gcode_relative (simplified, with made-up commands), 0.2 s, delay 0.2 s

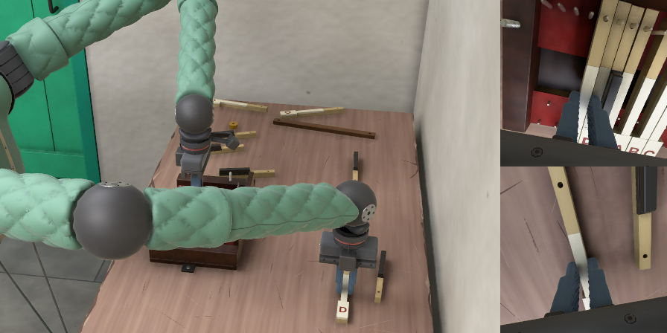R 937 -121 20, 0 0 -100, 100 -4 0, 12. L 583 121 57, 0 0 -100, -1 -100 0, 11. Base. Camera 892 -1284 1024, -11 84 -53, 99 13 1

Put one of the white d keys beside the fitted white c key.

T1 G91 G1 X0.0 Y0.0 Z0.0 A0.0 B0.0 C0.0 S7.1
T2 G91 G1 X0.0 Y0.0 Z0.0 A0.0 B0.0 C0.0 S26.5
